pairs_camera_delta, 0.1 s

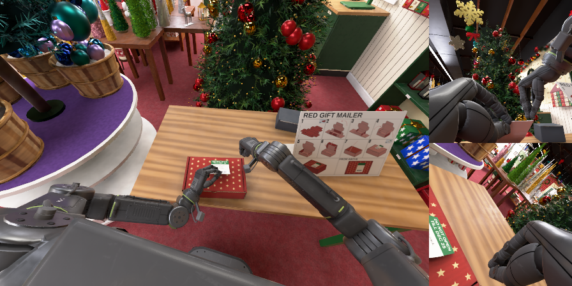R 116 41 658, -4 44 89, -40 -83 39, 0, tips 12 34 104, 18 41 105, 4 41 105, -10 42 102, -23 44 92. L 16 115 611, 81 -17 56, 10 98 17, 0, tips 11 -35 103, 18 -42 104, 2 -43 103, -9 -37 47, -18 -35 42. Base. Head 15 52. Camera 684, 0 -62 -78

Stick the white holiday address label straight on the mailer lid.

R: position x=+0 y=+0 z=+0 thumb thumb_x=+1 thumb_y=+4 thumb_z=-1 index index_x=+0 index_y=-1 index_z=+0 middle middle_x=+0 middle_y=-1 middle_z=+0 ring ring_x=+0 ring_y=+0 ring_z=+0 little little_x=+0 little_y=+1 little_z=+0 | L: position x=+0 y=+11 z=+4 rotation rx=-0.1 ry=+0.0 rz=+0.0 thumb thumb_x=+6 thumb_y=-25 thumb_z=-13 index index_x=-3 index_y=+15 index_z=-9 middle middle_x=+2 middle_y=+11 middle_z=-7 ring ring_x=+0 ring_y=+1 ring_z=+0 little little_x=+0 little_y=+0 little_z=+0 | base forward=+0 left=+0 turn_left=+0.0
